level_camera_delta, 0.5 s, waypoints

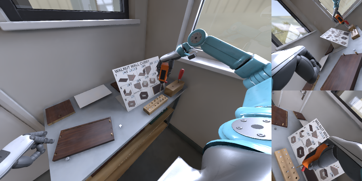R 168 267 496, -3 100 3, -89 -4 46, 37, tips 14 18 128, 21 69 129, 3 69 131. L -319 362 140, 10 82 56, -14 57 -81, 0, tips 21 -44 80, 17 -48 125, 6 -43 74. Base. Head -35 39. Camera 1300, 0 63 77, 100 0 0

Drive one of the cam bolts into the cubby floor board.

R493523494500497501485t499518498i500490498m501487496 L500500500t501499501i500500500m500500500
